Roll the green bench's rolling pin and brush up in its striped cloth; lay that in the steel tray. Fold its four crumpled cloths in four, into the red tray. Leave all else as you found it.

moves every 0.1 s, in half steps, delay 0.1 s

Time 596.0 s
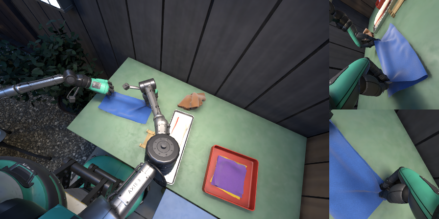C564 R485691352498593464505536593000t514543625i524551626m503552627r488547622l473549609e503611268 L428690368517593533403509523000t513459624i521451625m503451627r487453622l472451609e329630316

R502510506 L499510503
R501508504498500501500 L499506503
hold
L500500500
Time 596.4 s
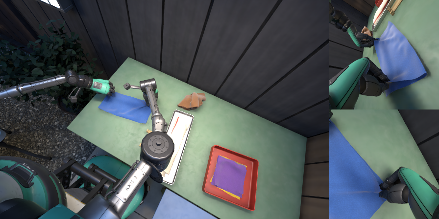C564 R485693353498593462504538593000t514543625i524551626m503552627r488547622l473549609e499612270 L428693369515594531403509522000t513459624i521451625m503451627r487453622l472451609e331631316

hold
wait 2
R502500503t503521492i496489496m502492496r500501500l499502501 L497500502t504481492i499510496m501506496r500499500l500498500
R504500507t502507496i497498498m501501497r499507500l498508501 L495500503t503493497i500496501m501497498r500492500l499494500
R503500508t502491499i498510500m501511500r500515500l499514501 L492500503t502507499i500489500m500489500r499486500l499483501
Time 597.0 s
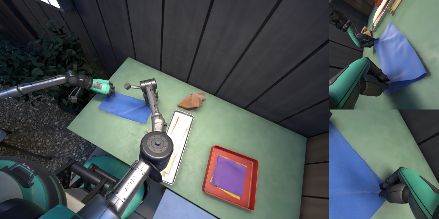C564 R486693354498593462505538592000t514543625i524551626m503552627r488547622l473549609e499613270 L428693369515594532403509522000t513459624i521451625m503451627r487453622l472451609e331631316

R502498506t502485499i499514500m500511499r500516500l500515500 L492500503t502513501i500485501m500488500r500485500l500484500
R501498504t502483500i499516500m500511499 L494498502t502515501i500486499m500487499r501490500l501490500
Rt500490500i499508499m500505499r500506500l501506499 L498498501t500508501i500492499m500493499r501495500l501496499
Rt500497500i500502499 Li500498499
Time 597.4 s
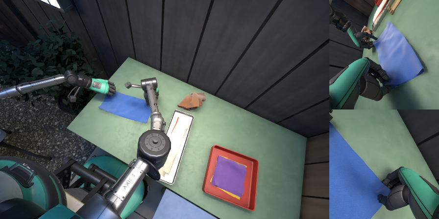C564 R486693355498593462505538592019t515531624i521564626m504564625r487564622l472565610e497613271 L427693370515594531403509522017t515469624i521437626m504438626r487437622l472434610e330630316

Ri500499500 Li500501500r500499500
Lt500499500
hold
R504500502502500499500 L496500501
R508498504 L492498503
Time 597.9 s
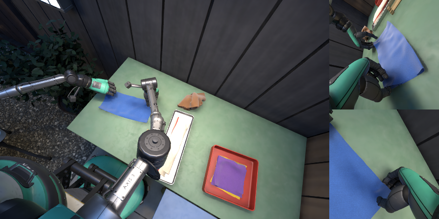C564 R486693355498593462505538592024t515527624i521566625m504566625r487566622l473568609e497613271 L427693370515594531403509522021t515471625i521435625m504435625r488435622l472433609e330630316

R512498507503500501500 L487498506
R513496508504500499500 L486496507501500502500
R513494508504498499500 L485494506
R509492506507498500500 L489490502501500504500
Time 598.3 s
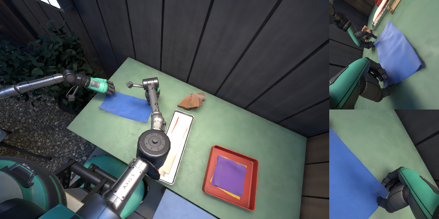C564 R488693357498593464505536593024t515528624i521566625m504566625r487566622l473568609e497613271 L425693371515594532403508522021t515471625i521435625m504435625r488435622l472433609e329630316

R507488503507498500500 L493486500
R504486499506496501500 L496484501
R503480498506496501500 L496480501501498502500
R503478498504496499500 L496478498501498504500
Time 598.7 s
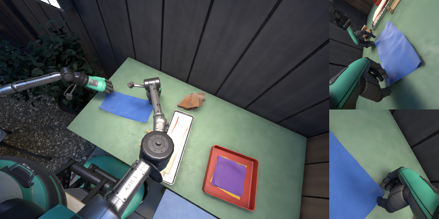C564 R490691358499595468503532595024t515528624i521566625m504566625r487566622l473568609e500612270 L423690372513594532403506522021t515471625i521435625m504435625r488435622l472433609e328628316

R502478499504496499500 L498474497
R502480499504496499500e515486494 L499476498
R500484500 L499480498501500502500
R502486499503498501500 L499488498
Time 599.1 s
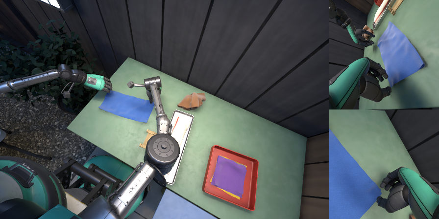C564 R490687357500596472500528596024t515528624i521566625m504566625r487566622l473568609e503610268 L422685371511594532402504521021t515471625i521435625m504435625r488435622l472433609e326626317

L499494498
hold
L500498500
hold
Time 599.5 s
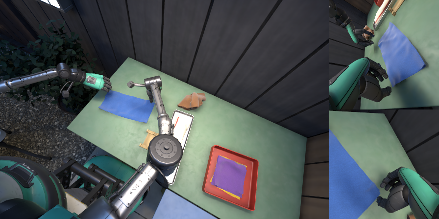C564 R491685357501596473499527596024t515528624i521566625m504566625r487566622l473568609e505609267 L422684371511594533402504521021t515471625i521435625m504435625r488435622l472433609e326625317

R497498499t500496500i500504500m500504500r500504500l500504500 L500498500t500503500i500497500m500498500r500497500l500497500
R496496498500496500500t500491500i500509500m500509500r500509500l500510500 L500492500500498500500t500508500i500492500m500492500r500492500l500492500
R495490496503492501500t500486500i500514500m500514500r500511500l500513500 L501484497t500513500i500487500m500487500r500490500l501488500
R492484496504486502500t500484500i500516500m500515500r500512500l500515500 L498474497501498502500t500513500i500488500m500488500r500489500l501490500
R488478493506480501500i500511500r500511500 L497466495501498502500m500492500r500492500l500493500
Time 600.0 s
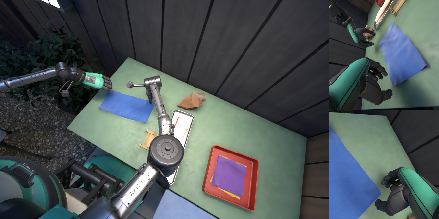C564 R490684357501596474495526596046t515517624i521577626m504578625r487576622l473580609e505609266 L422682371510594533402504520041t515481625i521425626m504425625r488426622l473423609e325625317

R484476491507474503500 L497458495504496502500r500495500l500496500
R482474491507470503500l500501500 L496454493504496502500
R479478490507470503500 L494450492502496503500l500499500
R476480490508470504500 L494450492501496502500e486476505
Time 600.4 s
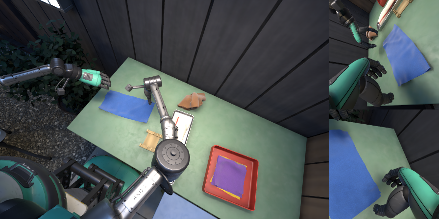C564 R487679356505598479477522595062t515508624i521585626m504585625r487585622l472588609e509608263 L421673370508593535402502518052t515487625i521420625m504419625r488420622l473418609e323622318

R473484489508470504500 L494452492503496501500e486476505
R473488489507470503500 L494454492504496502500e487478502
R472494490507470503500 L493454490504494502500
R468494492506470505500 L493450490503494501500
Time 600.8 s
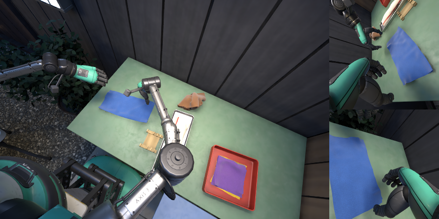C564 R481676354507599486456516589063t515508624i521585625m504585625r487585622l472588609e511608261 L420663368506592538401500514052t515487625i521420625m504419625r488419622l473418609e320617318

R466496489503470505500 L491452487504494499500
R462496490503470505500 L489452488504494499500
R460496491505470504500 L488454486504494499500
R460496491505468504500e495504506 L491454487504494499500
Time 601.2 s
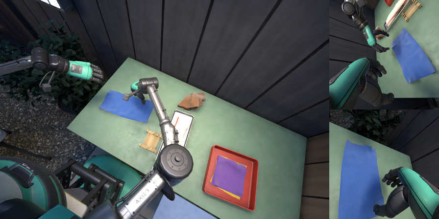C564 R474675352507599491438511578063t515508624i521585625m504585625r487585622l472588609e511609260 L418653366504591541400500510052t515487625i521420625m504419625r488419622l473418609e316613318

R460496491503468505500e493502507 L491454487504494499500
R461498493503470505500 L491456487504494499500
R462500494504470507500 L491456487506494501500
R463502496504470507500 L491458487506494501500
